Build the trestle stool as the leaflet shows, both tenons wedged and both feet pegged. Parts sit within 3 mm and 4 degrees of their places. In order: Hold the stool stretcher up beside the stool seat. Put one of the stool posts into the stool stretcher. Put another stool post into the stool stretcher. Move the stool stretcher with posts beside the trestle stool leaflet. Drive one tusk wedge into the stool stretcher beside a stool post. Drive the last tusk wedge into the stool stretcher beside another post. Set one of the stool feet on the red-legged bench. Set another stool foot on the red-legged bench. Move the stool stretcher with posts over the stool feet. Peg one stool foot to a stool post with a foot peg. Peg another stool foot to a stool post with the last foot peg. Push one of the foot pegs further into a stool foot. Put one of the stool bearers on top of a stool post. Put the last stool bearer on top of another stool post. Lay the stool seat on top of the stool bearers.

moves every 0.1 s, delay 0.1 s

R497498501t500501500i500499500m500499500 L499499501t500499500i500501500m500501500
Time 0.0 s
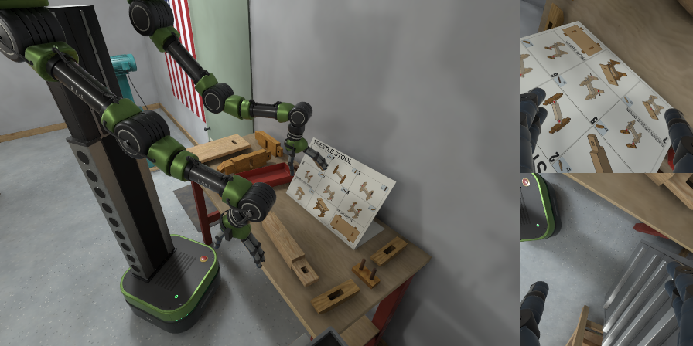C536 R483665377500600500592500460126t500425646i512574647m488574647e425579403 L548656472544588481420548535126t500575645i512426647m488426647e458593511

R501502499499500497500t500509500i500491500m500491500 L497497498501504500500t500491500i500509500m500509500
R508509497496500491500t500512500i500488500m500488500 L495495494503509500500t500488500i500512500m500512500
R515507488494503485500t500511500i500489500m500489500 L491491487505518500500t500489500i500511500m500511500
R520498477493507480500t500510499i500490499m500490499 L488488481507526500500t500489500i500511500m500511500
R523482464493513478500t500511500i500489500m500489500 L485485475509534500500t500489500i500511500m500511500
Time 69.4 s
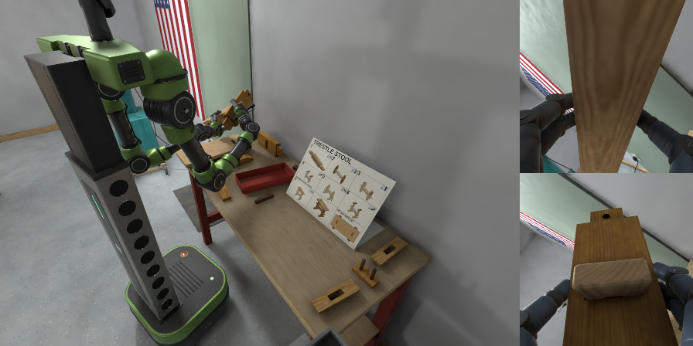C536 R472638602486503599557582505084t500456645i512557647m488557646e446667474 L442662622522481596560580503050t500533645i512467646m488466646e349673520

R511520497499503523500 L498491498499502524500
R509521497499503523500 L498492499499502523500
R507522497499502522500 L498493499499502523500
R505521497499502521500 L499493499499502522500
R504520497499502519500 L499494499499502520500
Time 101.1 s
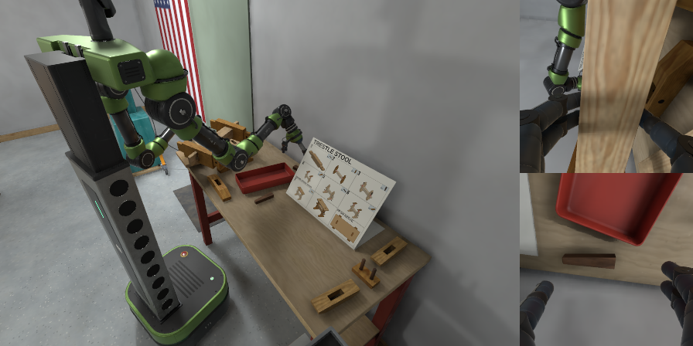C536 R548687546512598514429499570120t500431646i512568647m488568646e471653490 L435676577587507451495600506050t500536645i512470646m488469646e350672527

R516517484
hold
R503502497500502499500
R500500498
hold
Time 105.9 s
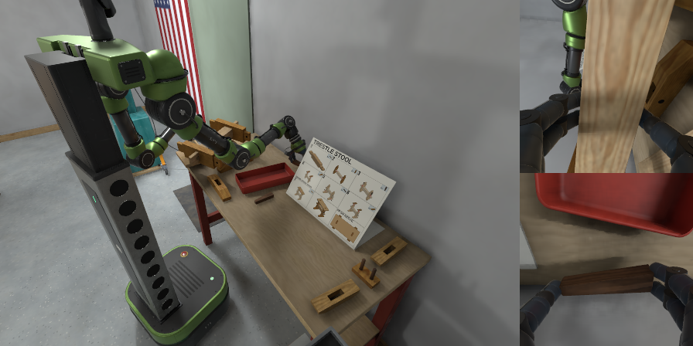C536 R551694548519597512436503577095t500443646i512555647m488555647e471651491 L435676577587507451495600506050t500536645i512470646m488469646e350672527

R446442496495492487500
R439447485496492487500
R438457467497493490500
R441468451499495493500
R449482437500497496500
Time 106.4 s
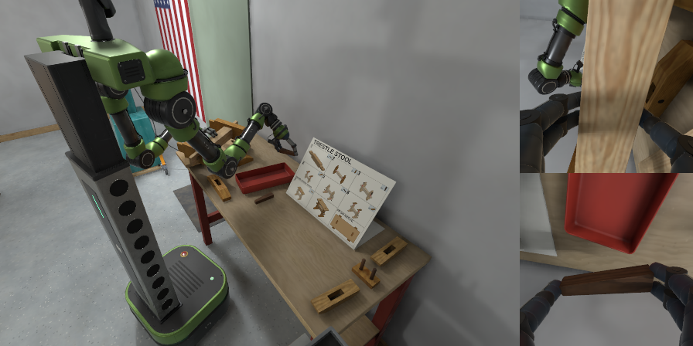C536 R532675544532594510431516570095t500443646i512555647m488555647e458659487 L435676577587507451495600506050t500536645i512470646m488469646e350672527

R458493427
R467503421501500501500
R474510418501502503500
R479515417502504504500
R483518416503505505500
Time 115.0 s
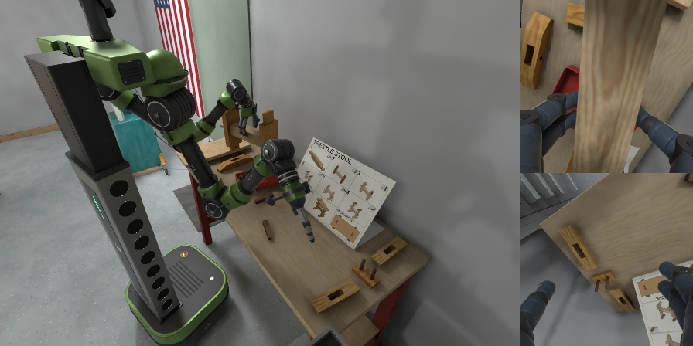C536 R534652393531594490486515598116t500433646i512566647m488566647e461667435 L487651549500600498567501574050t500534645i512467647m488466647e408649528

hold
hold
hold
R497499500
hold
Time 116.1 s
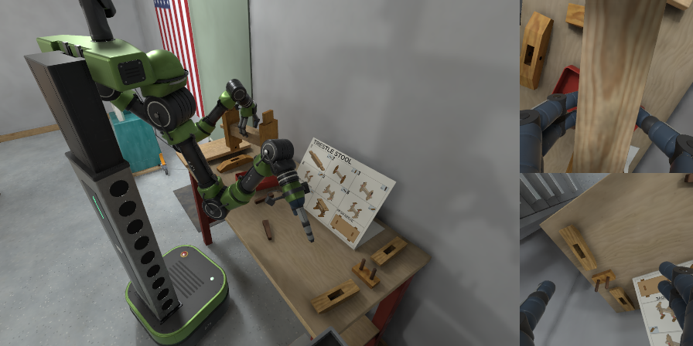C536 R533651393532594490486515598116t500433646i512566647m488566647e461667435 L487651549500600498567502574050t500534645i512467647m488466647e408649527

B490471486
B487463483
B485456480
L499496498 B483451477
L499496499501500500500 B481447474
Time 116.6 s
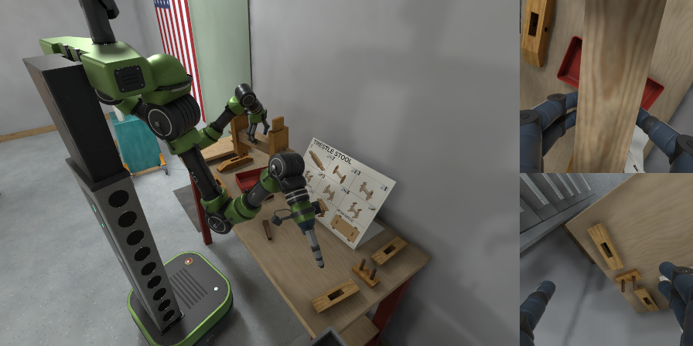C536 R538652368531594488492515599116t500433646i512566647m488566647e468667414 L500651527500600497571502570050t500534645i512467647m488466647e421649510

B479444473
L498495499501500499500 B478441472
L497495499 B478441472
B479441472
B480443473
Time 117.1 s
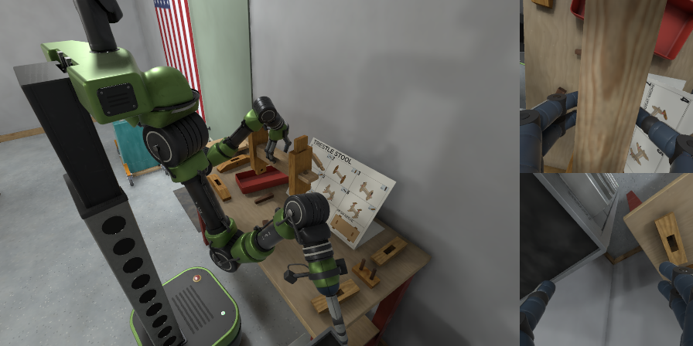C536 R543652323530594486502515599116t500433646i512566647m488566647e477667376 L521651485500600498578501563050t500534645i512467647m488466647e440649476

B481446474
B482451476
B484456479
B486462482
B489469485
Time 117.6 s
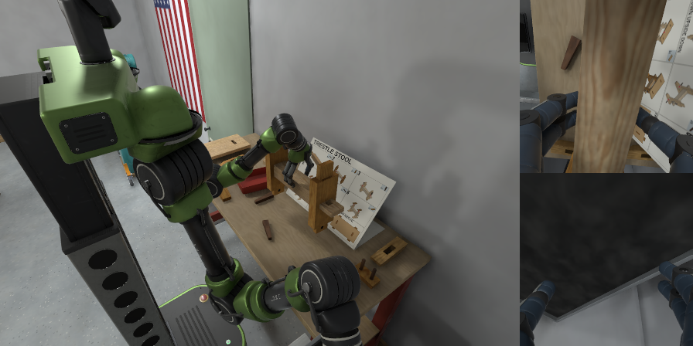C536 R542652278528594483512514598116t500433646i512566647m488566647e483667336 L537651441500600498584501555050t500534645i512467647m488466647e456650439

L498496502 B492477489
B496486493
hold
Li500522494
hold
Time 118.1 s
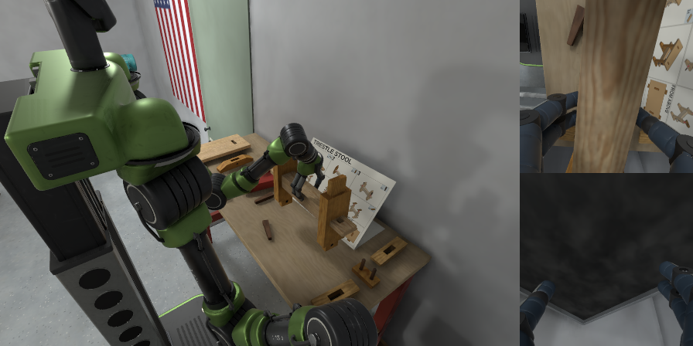C536 R542652266527594482515514598116t500433646i512566647m488566647e484667328 L541651429500600498585501552050t500534645i512467647m488466647e459650431

hold
hold
L499495497501500500500
hold
hold
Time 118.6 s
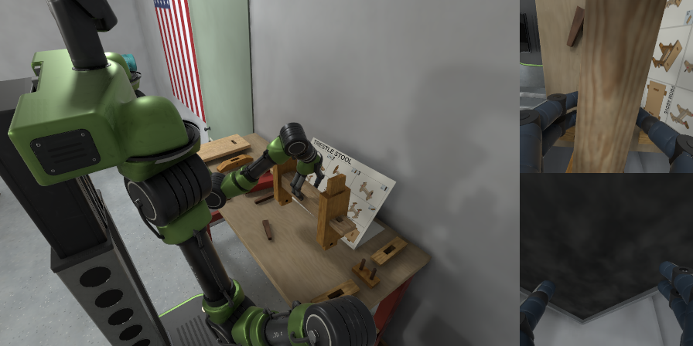C536 R541652266527594482515514598116t500433646i512566647m488566647e484667328 L541651429500600498585501552050t500534645i512467647m488466647e459649431

hold
L504503502501498501500
L511511503501496502500
L518521504502494503500
L521527505502493503500
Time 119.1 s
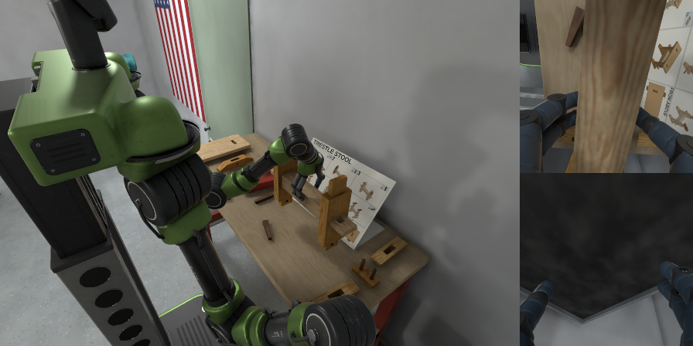C536 R541652266527594482515515598116t500433646i512566647m488566647e484667328 L543653430499600499584501554050t500534645i512467647m488466647e460649431

L516532505501494502500
L508534503
L502531501
L498526500
L498516500
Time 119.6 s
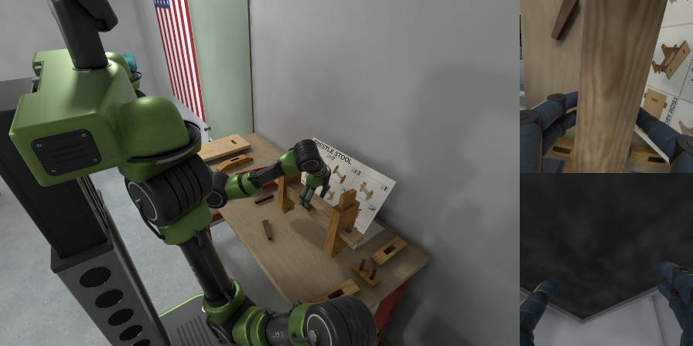C536 R542652266527594482515515598116t500433646i512566647m488566647e484667328 L549667431496600500580503559050t500534645i512467647m488466647e459650431

hold
hold
hold
hold
hold
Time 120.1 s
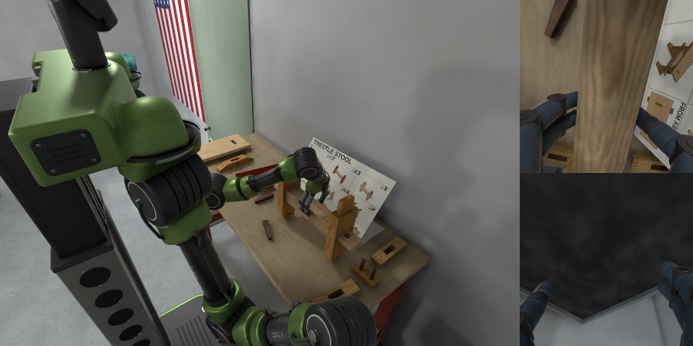C536 R542652266527594482515515598116t500433646i512566647m488566647e484667328 L549671431497600500580503559050t500534645i512467647m488466647e458651432

hold
hold
L498495501
L497495501
hold
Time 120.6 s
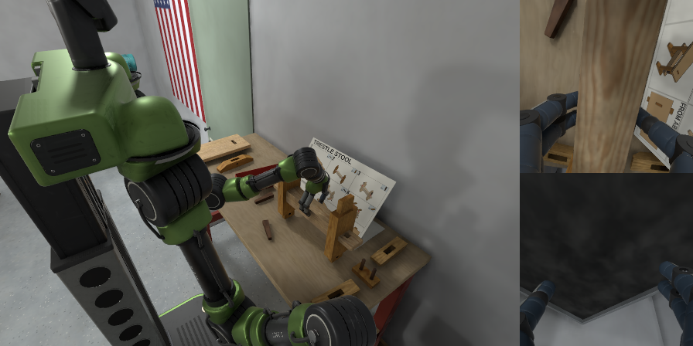C536 R542652266527594482515515598116t500433646i512566647m488566647e484667328 L549671431497600500580503559050t500534645i512467647m488466647e458651432

hold
hold
hold
hold
hold
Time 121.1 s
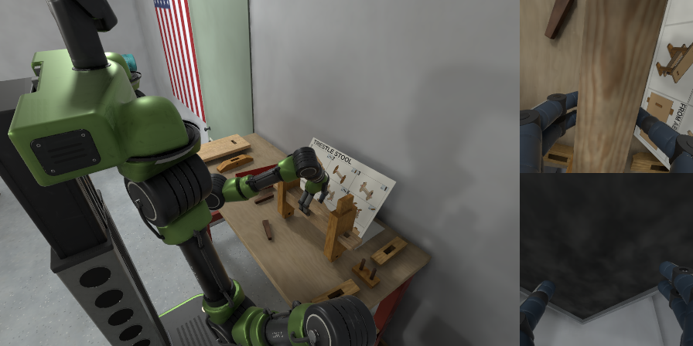C536 R542652266527594482515515598116t500433646i512566647m488566647e484667328 L548671431497600500580503559050t500534645i512467647m488466647e458651432

L499498499501500500500
L500500498502500500500
L500502498
L500502499
L499502500501500500500
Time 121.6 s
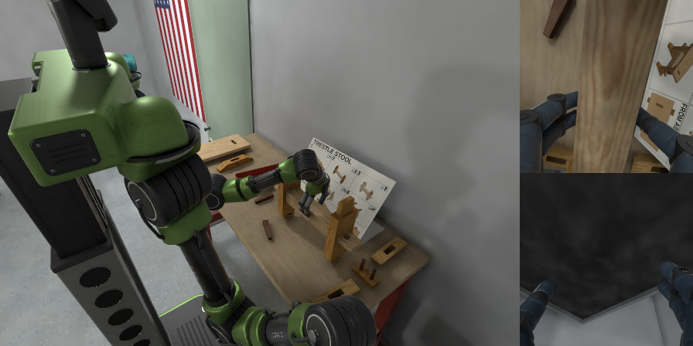C536 R542652266527594482515515598116t500433646i512566647m488566647e484667328 L549673431497600502580502559050t500534645i512467647m488466647e457651431

R498499500 L498501501
Lt500471491i500523493m500525492
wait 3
L499499500t500477494i500517495m500519495
Lt500492499i500506499m500507499
Lt500501500i500499500m500499500
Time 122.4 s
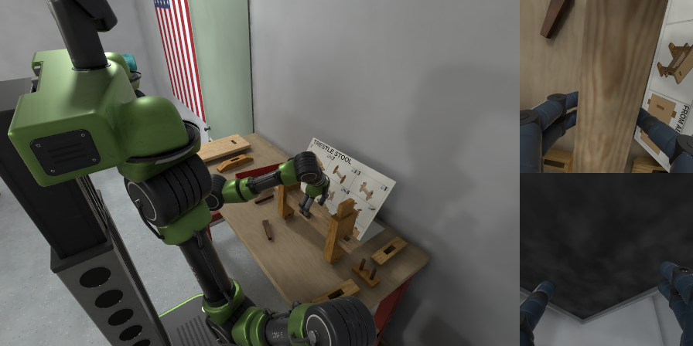C536 R541652266527594482515515598116t500433646i512566647m488566647e484667328 L549674431497600502580501559050t500534645i512468647m488466647e457651431

Lt500502500i500498500m500498500
L498499500t500503500i500497500m500497500
Lt500503500i500496500m500496500
Lt500506500i500493500m500494500
hold
Lt500503500m500497500
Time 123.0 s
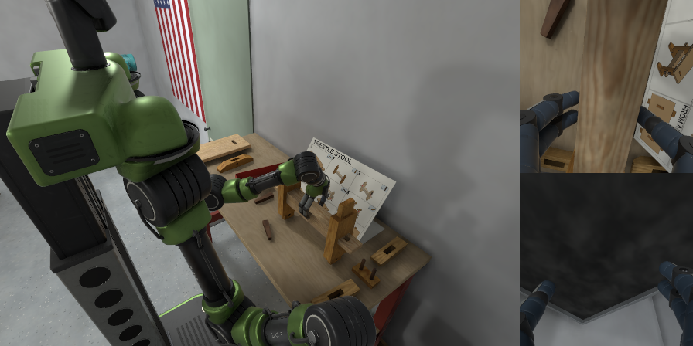C536 R541652266527594482515515598116t500433646i512566647m488566647e484667328 L549674431497600502580501559063t500540645i512461647m488461647e457651431

hold
hold
hold
R508498507500495501500t500508500i500492500m500493500 L499488500t500491501i500508500m500508500
R519498516501489502500t500512500i500488500m500489500 L500476500499500500500t500488501i500512500m500512500
R533497529501481503500t500511500i500489500m500489500 L503459503496497502500t500493500i500507500m500507500
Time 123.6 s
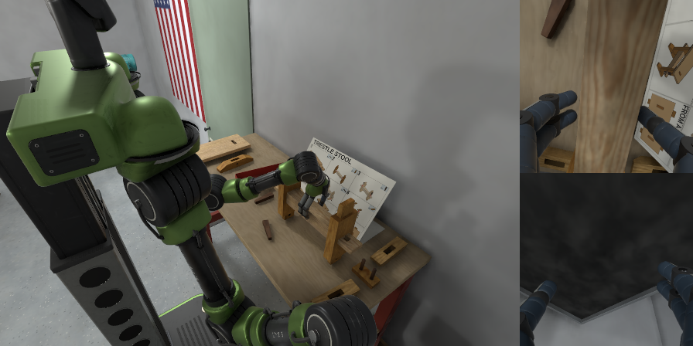C536 R544652268527595483510514598104t500439646i512560647m488560647e485667328 L549671431497600502580501559056t500537646i512464647m488464647e458650431

R543498542502475504500t500511500i500489500m500489500 L507449508491494505500t500494498i500504499m500504499
R545499555502470505500t500511500i500488500m500489500 L513445521484487508500t500483495i500510497m500512497
R542501567502468505500t500511500i500488500m500489500 L516449536477481511500t500471490i500522494m500523494
R533503575501468505500t500511500i500488500m500489500 L513457554476476511500t500473490i500523494m500523494
R524505581501469505500t500511500i500488500m500489500 L506465567477474509500t500509504i500496502m500496502
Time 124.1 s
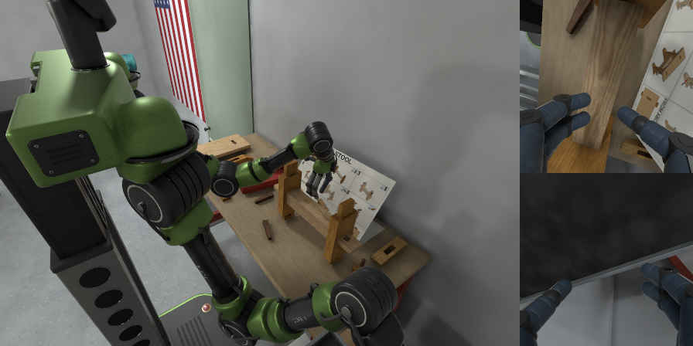C536 R560652285525597494477512596074t500454646i512544647m488546647e490665330 L553655437488598484570520569018t500515640i512480644m488480643e469640436

R512507584500470504500t500512500i500488500m500488500 L498474576481474505500m500487504
R503508584500471504500t500503500i500499500m500498500 L492480579485474502500
R495511584500472504500t500505499i500497499m500496499 L487487580489474499500
R489512583500474504500t500504500i500496500m500496500 L483492580492474497500t500503500
R484514583500475504500t500504499i500497499m500497499 L480499580494474494500
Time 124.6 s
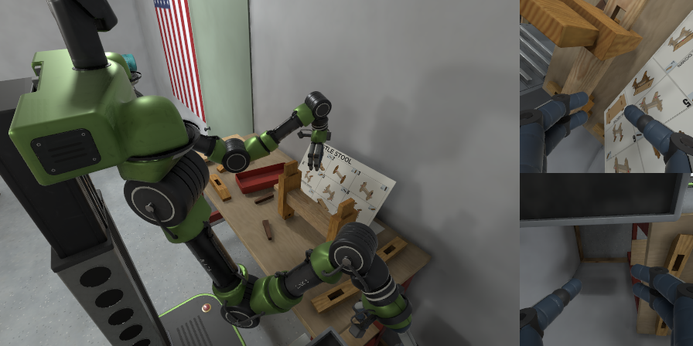C536 R565656322519598503437509577052t500466645i512534646m488535647e487668343 L553645469495590457539542582041t500529646i512472647m488472646e475629460

R479515582499476504500t500507499i500494500m500494500 L477504578495474491500
R474516581499477504500t500501500i500499500m500499500 L473509576497472486500
R470517579499478503500t500505500i500496500m500496500 L470514570498470482500
R466518578499478503500t500498500i500501500m500499500 L469519558500471478500
R463519576499479503500t500498500 L470521542501473477500
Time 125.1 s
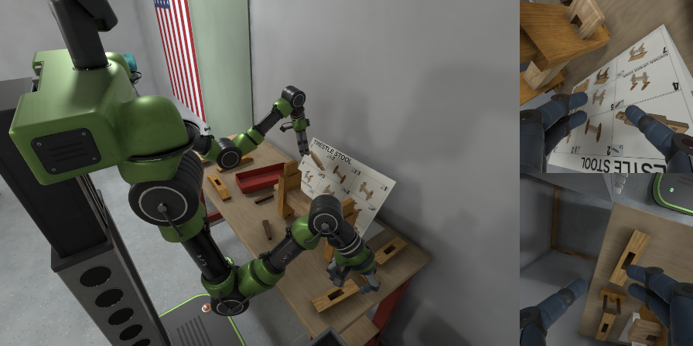C536 R556663354512599506416507554042t500471645i512529646m488530646e476671350 L546649499529585456513542590041t500530645i512471647m488472646e462640473

R461520574498479503500i500501500 L475519527501478479500
R460521573498480503500 L482514515501484483500
R458522572498480503500 L489509507501490489500
R456523571499481503500
R455523569499481502500
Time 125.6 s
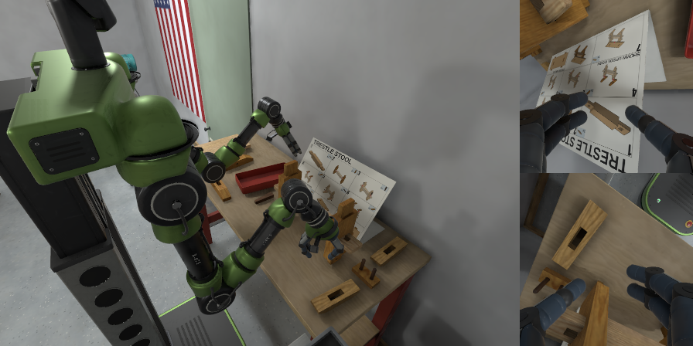C536 R543670381507600505405505531045t500468645i512531646m488530646e467672352 L540655506554577465502540592041t500530645i512471647m488472646e448652471

R453524568499482502500
R452524567498482502500
R450526567498482502500
R450526566498483502500
R449527565498483502500
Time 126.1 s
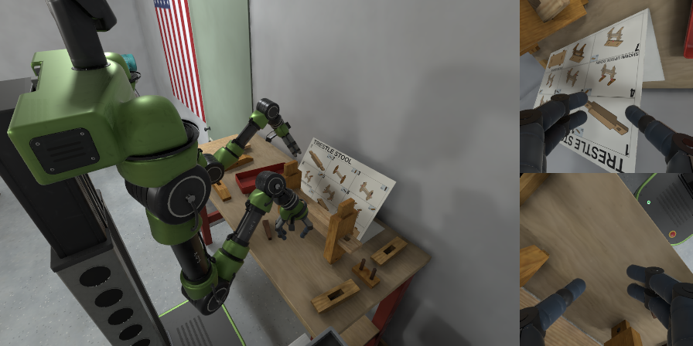C536 R526680408504600502400503506045t500468645i512531646m488530646e462673352 L540655506555576466502540592041t500530645i512471647m488472646e447653471

R451526561499484502500
R453525557499485502500
R461521547499487501500
R470516536499490501500
R481510521
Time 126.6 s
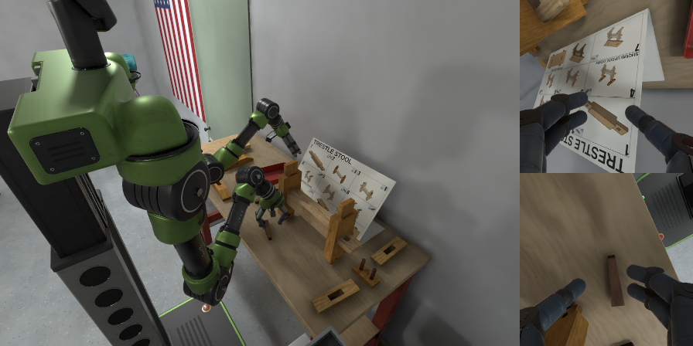C536 R509689432502600500401502486045t500468645i512531646m488530646e462672357 L540655506555576466502540592041t500530645i512471647m488472646e447653471

hold
R496501504
hold
hold
hold
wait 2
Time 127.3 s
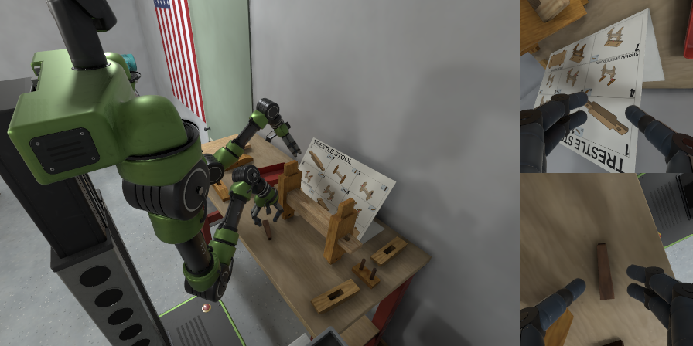C536 R506691436501600500402501482045t500468645i512531646m488530646e462672359 L540655506555576466502540592041t500530645i512471647m488472646e447653471

R501500498 L500499499
L501500498
R501500498
hold
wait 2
R501508498t500504500i500496500m500495500
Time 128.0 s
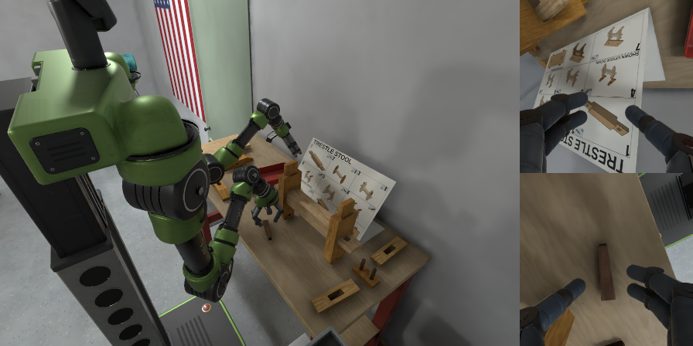C536 R506691436501600500402501482045t500468645i512531646m488530646e462672359 L540655506555576466502540592041t500530645i512471647m488472646e447653471

R502517497
R502526497501500499500t500504500i500496500
R502529497t500500501i500500501m500499500 L499499499
R501528497t500503500i500498500m500497500
R500526498i500498500m500499500
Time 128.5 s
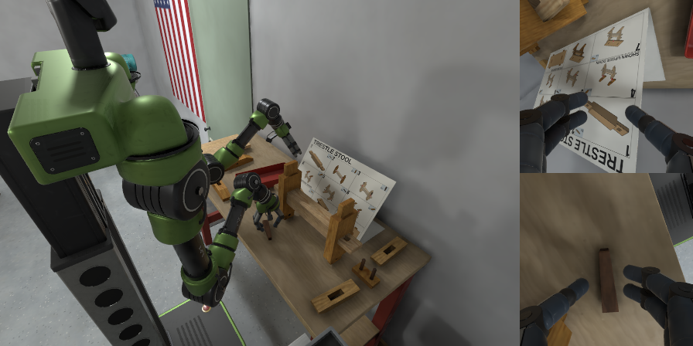C536 R507699435502600500402501482038t500472645i512527647m488526646e461672356 L540655506555576466502540592041t500530645i512471647m488472646e447653471

R500522499500500500500t500504499i500497499m500497499
R500519499t500501500i500498500m500500501
R500513499t500503500i500497500m500497500
Rt500500501i500500501m500501501
R499503499
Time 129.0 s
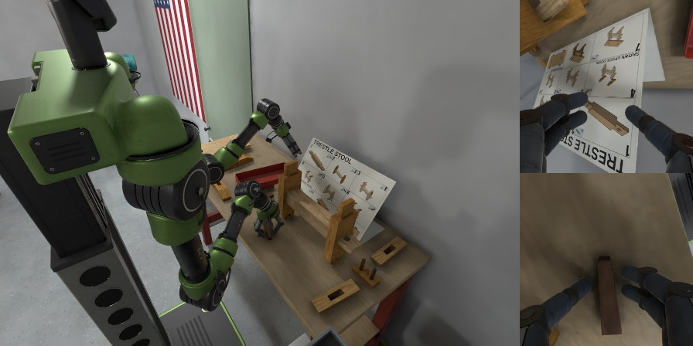C536 R507707435502600500402501482031t500476645i512524646m488523647e460673353 L540655506555576466502540592041t500530645i512471647m488472646e447653471

Ri500501500
Rt500499500m500501500
hold
Rt500505500i500495500m500495500
hold
Rt500506500i500495500m500495500
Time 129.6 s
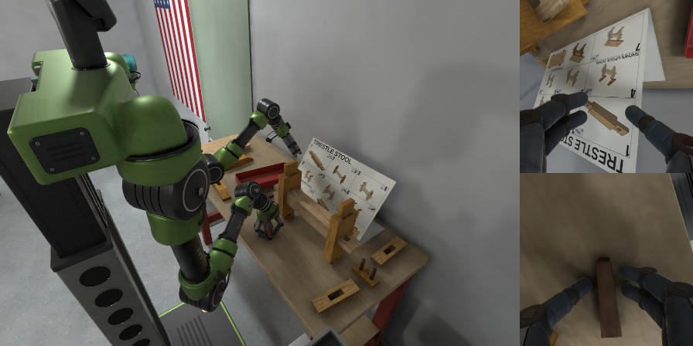C536 R507708435502600500402501482029t500477646i512523647m488523647e460673353 L540655506555576466502540592041t500530645i512471647m488472646e447653471

Rt500506500i500495500m500494500
Rt500506500i500495500m500494500
Rt500506500i500495500m500494500
Rt500506500i500495500m500494500
Rt500500499i500495500m500499500
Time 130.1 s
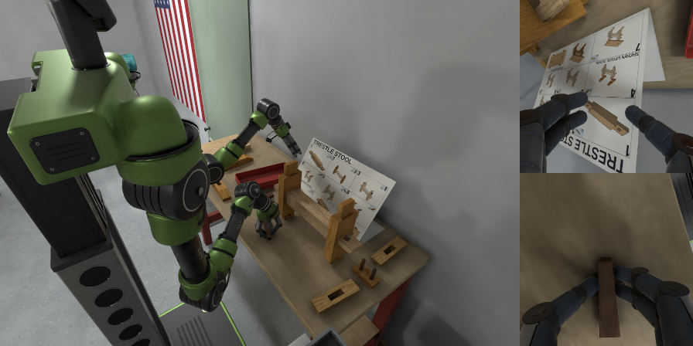C536 R507708435502600500402501482015t500484646i512516647m488516647e460673353 L540655506555576466502540592041t500530645i512471647m488472646e447653471

Rt500505498i500497499m500496498
Rt500511495i500494497m500492496
Rt500517493i500490496m500488495
Ri500489495m500487495
hold
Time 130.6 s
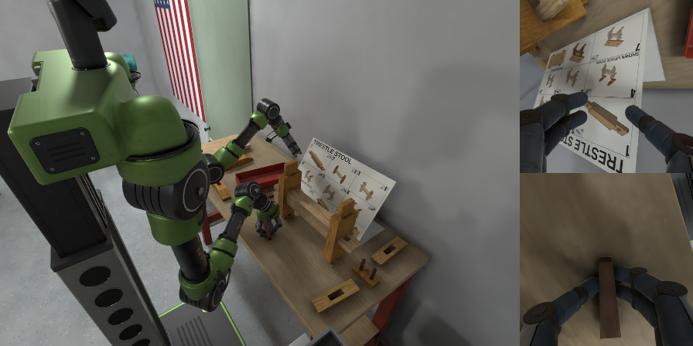C536 R507708435501600500402501482012t500486645i512515647m488515647e460673353 L540655506555576466502540592041t500530645i512471647m488472646e447653471

hold
R500490499 L505491493498502495500
R500480499 L513481486495504490500
R499466496502501499500 L522467476492506483500
R498456491504502498500 L530456468489508477500
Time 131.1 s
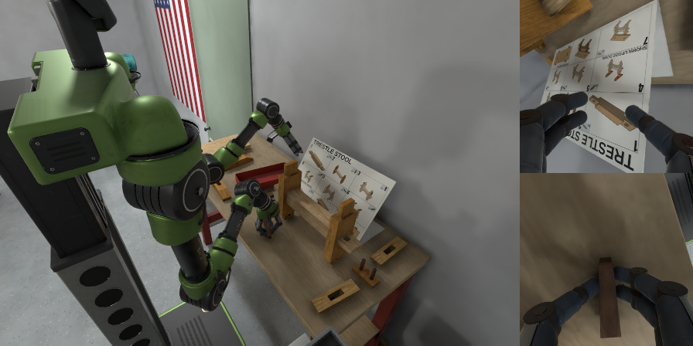C536 R507703435502600500402502482012t500486645i512515646m488515647e460673353 L543651503560570461508543590042t500530645i512471647m488472646e448653471

R498449475511507495500 L536448462488510473500
R501446462519512493500 L540443458486511470500
R514442462524515491500 L542440456486512468500
R527439471525515490500 L542439455485512468500
R540437485523513490500 L541441457485511469500
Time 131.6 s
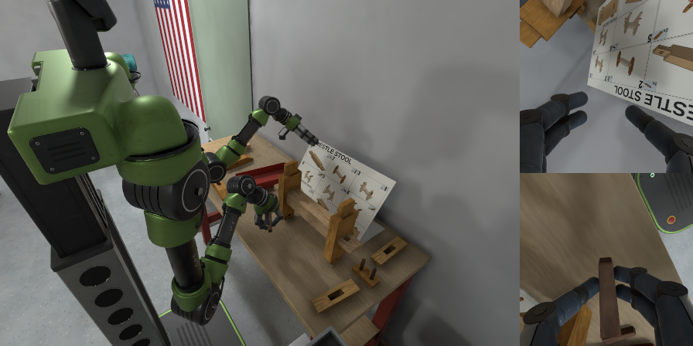C536 R510682424513597522401514498012t500486645i512515646m488515647e456673342 L559629486573535441539550577042t500530645i512471647m488471646e450651470

R547438496520512491500 L539446461486510471500
R552440506518511491500 L533455469488508475500
R554442511517510491500 L525465476491506481500
R555444515516509491500 L514478484494504488500
R556446517516508492500 L506488491
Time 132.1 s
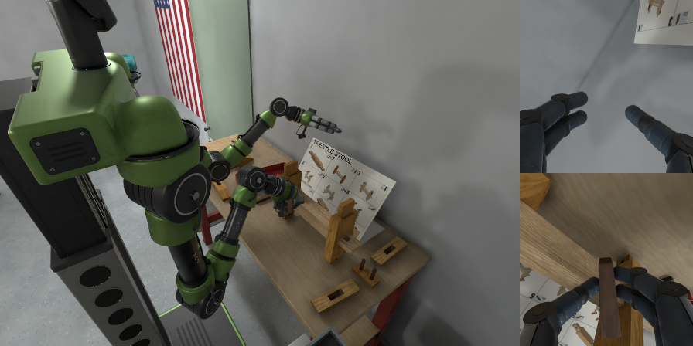C536 R531658426529586542404524517012t500486645i512515646m488515647e461673352 L571611473571502430561546564042t500530645i512471647m488471646e455648468

R557447520515508492500
R557448523515508492500
R558450526515508491500
R558452528516508491500
R558454531516508490500
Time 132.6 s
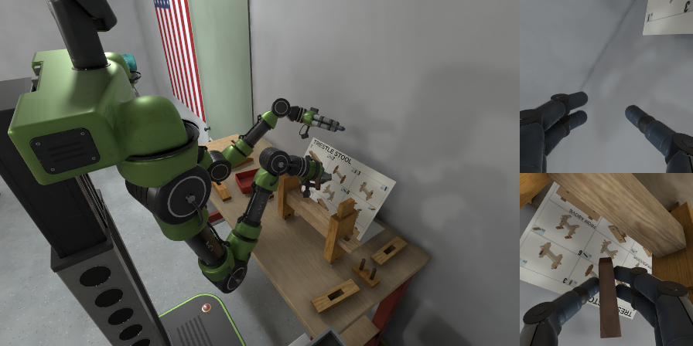C536 R552640433542574553409529531012t500486645i512515646m488515647e473670365 L572610472571500429563546563042t500530645i512471647m488471646e455648468

R557457533516508490500
R554462535516508489500
R550467534516507489500
R541475530515506490500
R530482524512505492500
